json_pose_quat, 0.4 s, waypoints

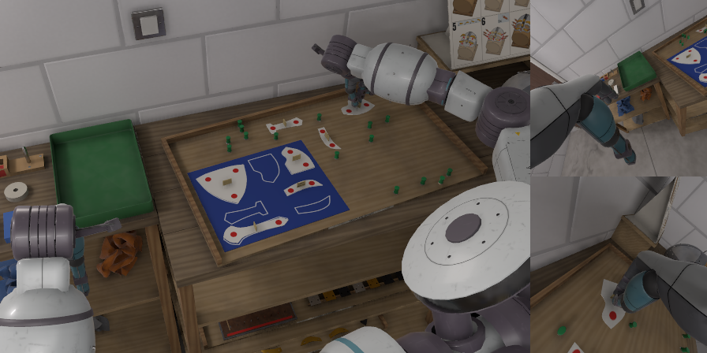R 932 -346 96, 1 -1 -100, 13 -99 1, 0, tips 21 48 153, 25 64 155, 9 55 79. L 561 562 309, 0 0 -100, -100 0 0, 119, tips 21 14 152, 30 -130 154, 6 -130 154. Base. Camera -179 544 1221, 61 -32 -72, -45 -89 1
{"right": {"position": [0.932, -0.346, 0.096], "rotation": [0.006, 0.998, 0.064, 0.003], "gripper": 0.000, "thumb": [0.021, 0.048, 0.153], "index": [0.025, 0.064, 0.155], "middle": [0.009, 0.055, 0.079]}, "left": {"position": [0.561, 0.562, 0.309], "rotation": [0.000, 0.707, -0.707, 0.000], "gripper": 0.119, "thumb": [0.021, 0.014, 0.152], "index": [0.030, -0.130, 0.154], "middle": [0.006, -0.130, 0.154]}, "base": [0.000, 0.000, 0.000]}

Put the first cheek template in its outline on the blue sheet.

{"right": {"position": [0.910, -0.218, 0.096], "rotation": [0.003, 0.954, 0.300, 0.002], "thumb": [0.023, 0.058, 0.150], "index": [0.027, 0.054, 0.151]}, "left": {"position": [0.561, 0.563, 0.310]}}
